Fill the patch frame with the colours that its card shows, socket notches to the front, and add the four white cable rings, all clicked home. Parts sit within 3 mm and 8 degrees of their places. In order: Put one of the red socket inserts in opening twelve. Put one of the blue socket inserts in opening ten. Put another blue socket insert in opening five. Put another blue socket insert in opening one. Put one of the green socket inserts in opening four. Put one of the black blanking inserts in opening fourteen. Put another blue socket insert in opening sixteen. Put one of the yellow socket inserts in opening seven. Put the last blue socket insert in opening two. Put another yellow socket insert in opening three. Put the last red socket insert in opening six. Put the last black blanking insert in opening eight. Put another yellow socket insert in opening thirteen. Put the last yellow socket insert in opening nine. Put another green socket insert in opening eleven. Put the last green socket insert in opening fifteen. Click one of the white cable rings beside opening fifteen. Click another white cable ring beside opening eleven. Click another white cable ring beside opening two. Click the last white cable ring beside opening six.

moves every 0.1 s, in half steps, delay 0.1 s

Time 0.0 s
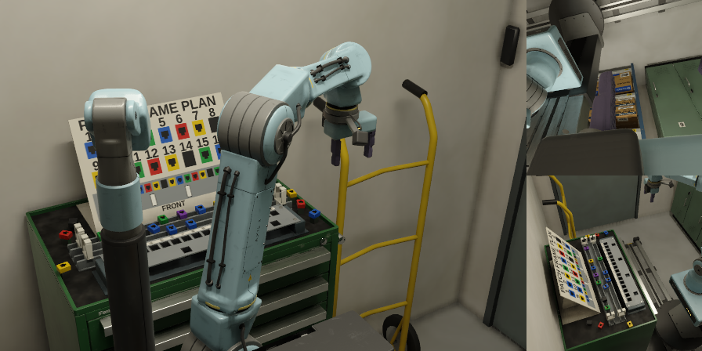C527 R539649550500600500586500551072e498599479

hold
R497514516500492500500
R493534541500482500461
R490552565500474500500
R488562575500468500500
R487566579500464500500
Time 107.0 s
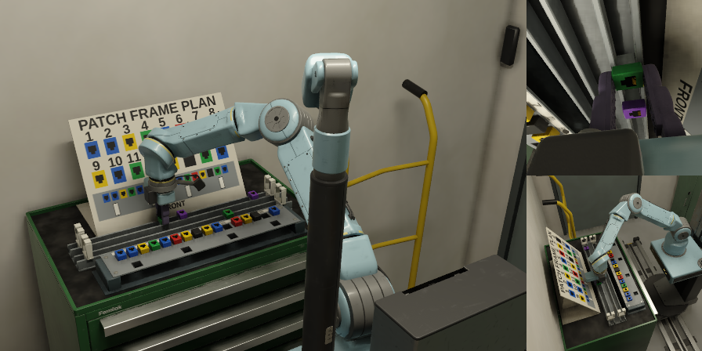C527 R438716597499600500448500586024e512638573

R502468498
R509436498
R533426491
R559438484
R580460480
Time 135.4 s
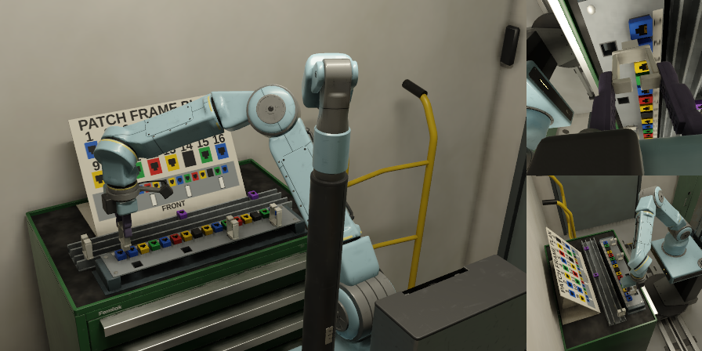C527 R428696548500600500448500586037e505621550

R521528486
R505510495
hold
hold
R500502500498498500500
R500506498
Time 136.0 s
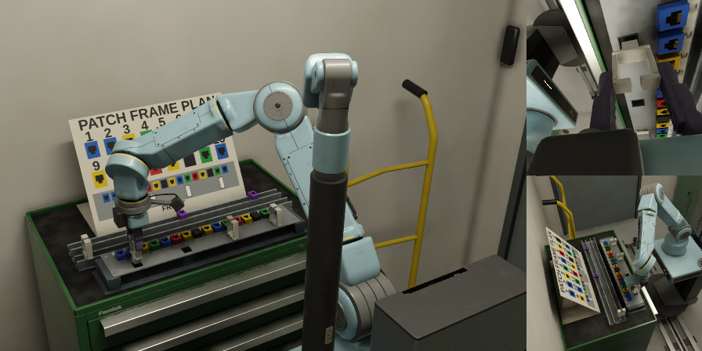C527 R433700545500600500449501586037e509619549

R500516500
R500526500
R500526500
R500522500
R500522500
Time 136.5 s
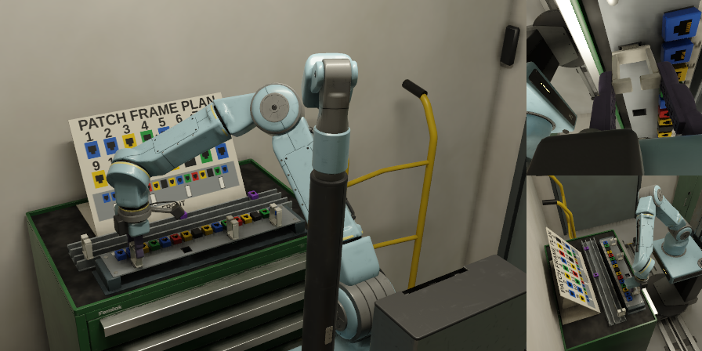C527 R433706545501600499448501586037e507620551

R500524500
R500510500
R500496500
R500492500
R500492500498498498500
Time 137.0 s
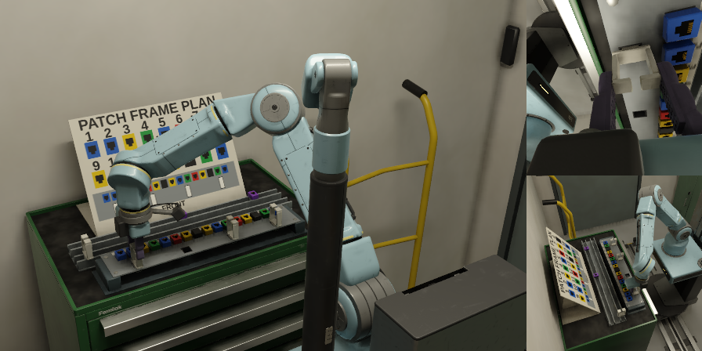C527 R433706545500600499449500586037e507620550

hold
hold
R500492500498498498510
R500492500498498498508
hold
hold
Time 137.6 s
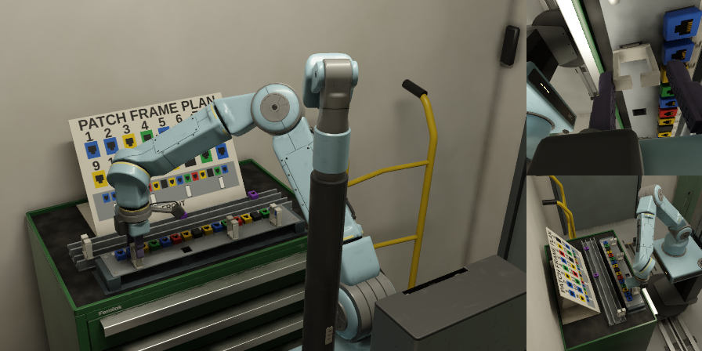C527 R433705545501600499448501585045e507620550

hold
hold
R500482500
R498466500
R480464506
R455474517
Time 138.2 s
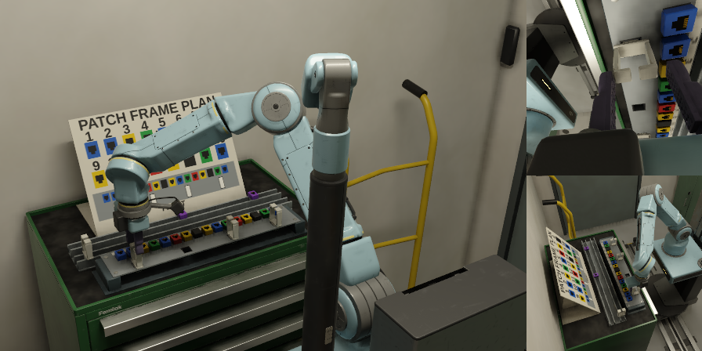C527 R433701545501600499448502585045e508619549

R430494530500500502500
R415504535
R410510536502500500500
R413514535
R426518529502500502500
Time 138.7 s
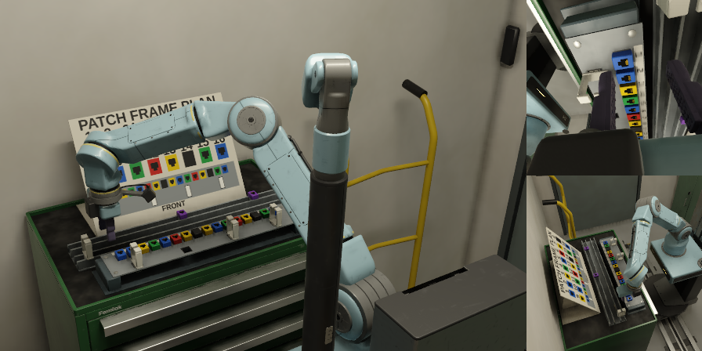C527 R416699551500600499448501585045e494629551

R448520522
R473514513
R491506504
hold
hold
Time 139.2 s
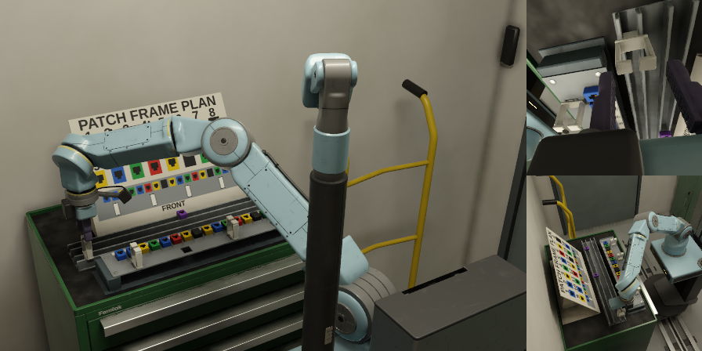C527 R402703557500600500448500585045e483639551

R500504500500502500500
R502508502
R502518502500502498500e498510510
R500526500
R498526500
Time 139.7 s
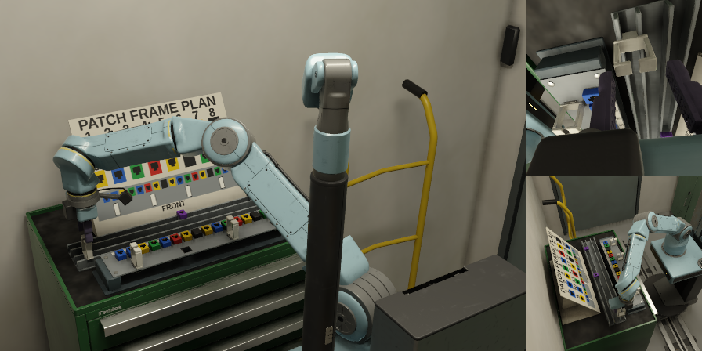C527 R402705557500600500449500586045e483640552

R500522500
R500512502
hold
hold
R500498498500500500460
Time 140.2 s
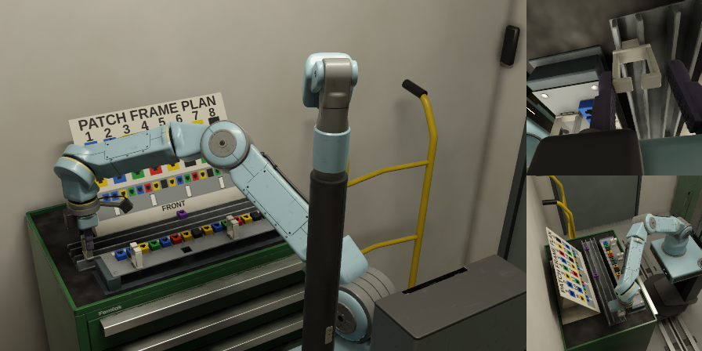C527 R402710558500600500449500586045e482642553

R500500500500500500460
R500500500500500502460
R500500500500500500462
hold
hold
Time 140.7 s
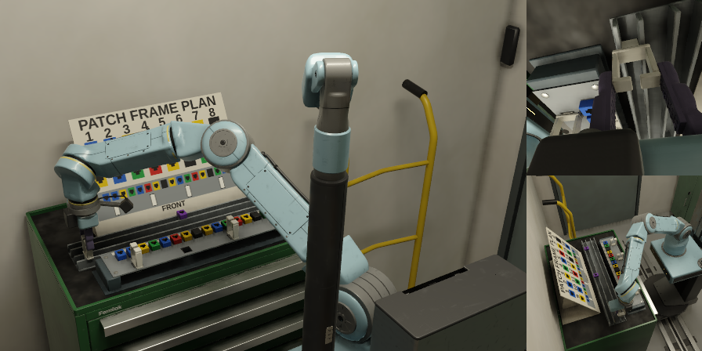C527 R402709558500600500449500586037e482642553

hold
hold
R502462500500502500500
R506426499500508500500
R525424497500532502500
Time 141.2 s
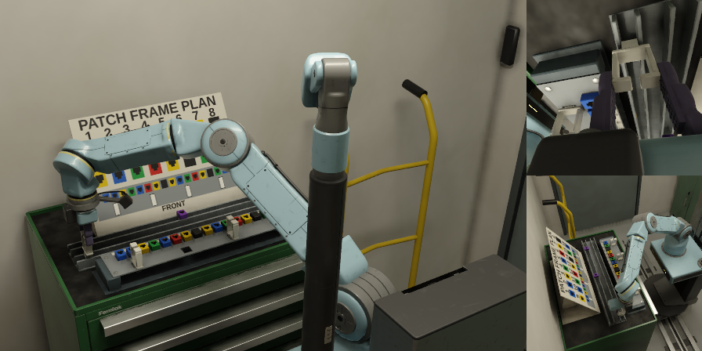C527 R402704558500600500450500587037e483641552

R541448499500558500500
R553474501500570500500
R555492500500574500500e547460498
R555502500498576500500e546464497
R555504500498578498500e543464491
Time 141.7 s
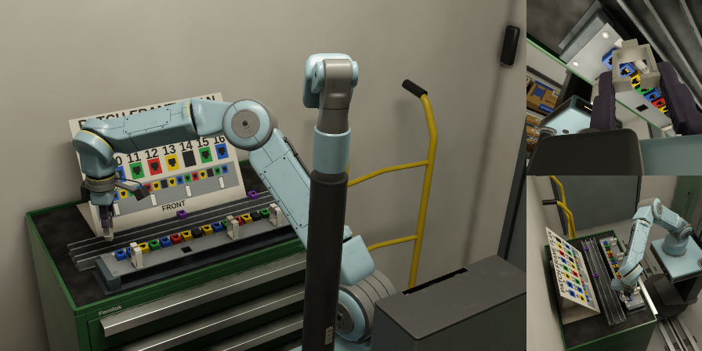C527 R413694557499600500499500600037e494628549

R555502500500578498500
R553502501500576500500
R553504503500578500500
R551504503500576500500
R551504503500578498500
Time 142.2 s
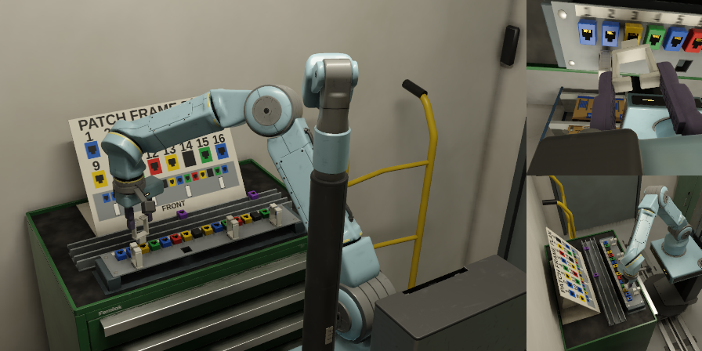C527 R429695558499600500572500569037e505618544

R550502505500578498500
R546502506500576500500
R545502508500576500500
R545504508498576500500
R543504509498576500500e524484485
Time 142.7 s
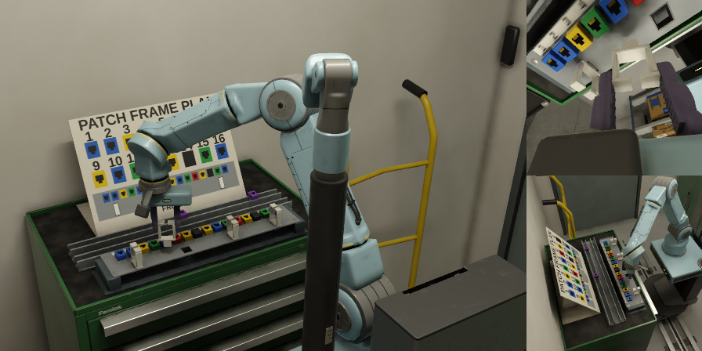C527 R443696559500600500600500501037e513611537

R540504513500576500500e521488486
R537504516500578500500e515488485
R531506519500576500500e509492488
R524508523500574500500e503496495
R514514530500564500500
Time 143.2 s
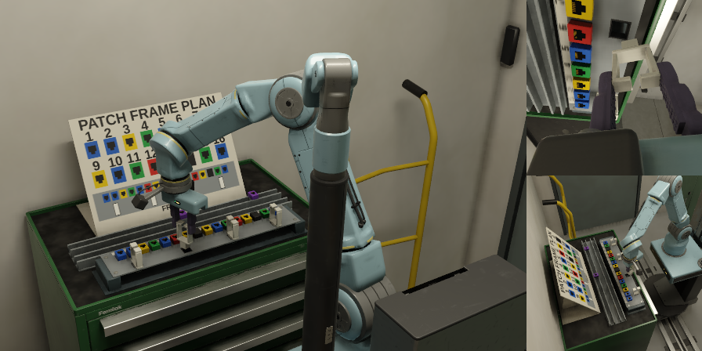C527 R452697563500600500580500440037e518607532

R506518528500550500500
R502514519500530500500
hold
R500500500
hold
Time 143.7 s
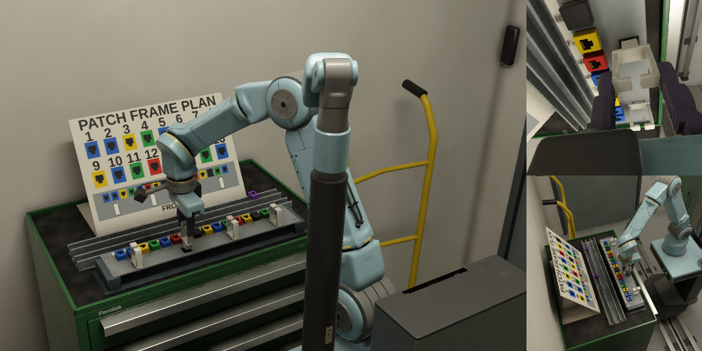C527 R454700569500600500551500414037e516608534

hold
R497502497
R495504497498500500500
R496514499
R500524500
R500526500
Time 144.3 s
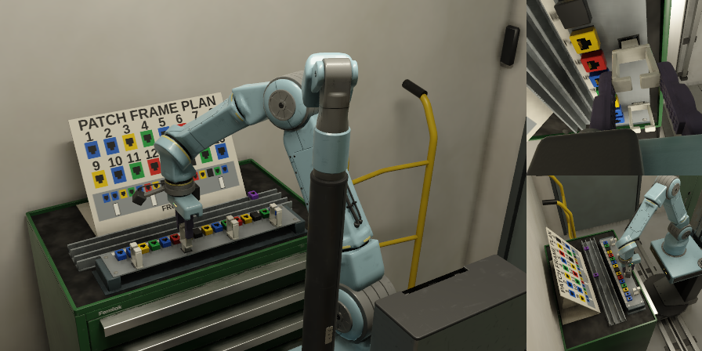C527 R453702568500600499551499414037e515609534

R500522500
R500522500
R500524500
R498512500
R500498500
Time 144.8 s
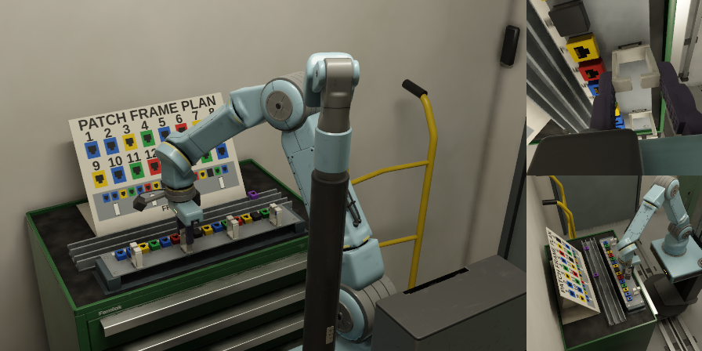C527 R453706568500600499551499414037e514610536

R500494500
hold
hold
R498494500500500500510
R498494500500500500508
hold
